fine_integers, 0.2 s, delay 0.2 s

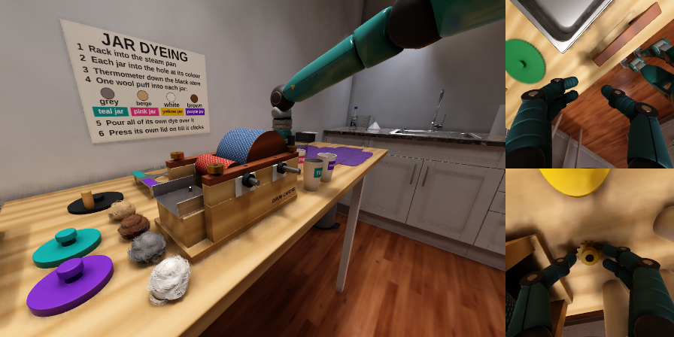R 495 -529 888, 0 -3 -100, -18 -98 3, 38, tips 0 -29 146, 12 27 147, -12 27 146. L 377 326 1061, 3 1 -100, -70 -71 -3, 33, tips 0 26 145, 12 -25 147, -12 -25 147. Base. Head -46 17. Camera 173 -67 1083, 67 -69 -30, -72 -70 0
49469,-52889,88820,31022,-2811,-23,3833,0,-2850,14585,1152,2681,14659,-1151,2706,14638,37651,32629,106132,-28915,11793,-363,3338,0,2570,14501,1151,-2481,14653,-1152,-2477,14693,0,0,0,-7999,3004

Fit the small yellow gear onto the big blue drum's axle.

49460,-52891,88672,31015,-2818,16,3011,0,-2300,14585,1151,2231,14659,-1152,2306,14638,37638,32652,106141,-28915,11791,-366,3359,0,2580,14498,1151,-2492,14647,-1151,-2557,14693,0,1,0,-7980,3004
